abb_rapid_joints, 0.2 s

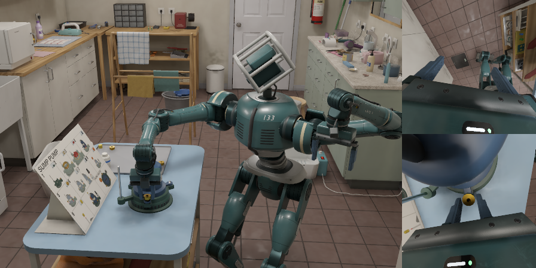R joints 93 25 -94 60 -87 101 -4, 562 -211 82, -16 -13 -98, -63 78 0, 34. L joints 168 70 -135 103 119 -115 29, 331 402 319, 0 0 -100, 0 -100 0, 110. Torso joints 326. Base. Camera 1560 784 924, -74 -55 -39, -59 80 0
T_ROB_R: MoveAbsJ [92.5,24.8,-94.1,60.1,-87.3,100.5,-3.6], vmax, fine, tool0;
T_ROB_R: g_MoveTo 33.5;
T_ROB_L: MoveAbsJ [168.2,70.3,-135.4,102.6,118.6,-114.8,28.8], vmax, fine, tool0;
T_ROB_L: g_MoveTo 110.0;
Set_torso [325.6];
Set_base [0.0,0.0,0.0];

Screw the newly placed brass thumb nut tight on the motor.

T_ROB_R: MoveAbsJ [93.6,26.4,-95.8,66.9,-90.8,98.3,-26.0], vmax, fine, tool0;
T_ROB_L: MoveAbsJ [168.2,70.3,-135.4,102.6,118.6,-114.9,28.8], vmax, fine, tool0;
